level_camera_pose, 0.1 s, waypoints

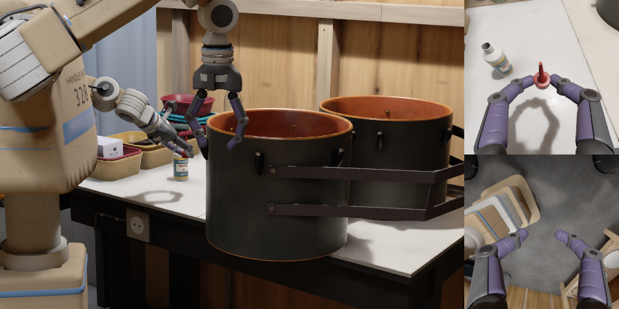R -24 335 1414, 0 100 0, 96 0 -29, 39, tips 0 -28 146, 0 28 147. L -121 512 2026, 53 64 55, 72 0 -69, 19, tips 0 19 146, 0 -17 146. Camera 628, 0 25 97, 100 -1 0
R494584603500600500596500471039t500500500i500500500 L470628756553564555572500431019t500500500i500500500

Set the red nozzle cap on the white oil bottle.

R494584603500600500596500470040t500499500 L465625771548564559578500437005t500492498i500510496
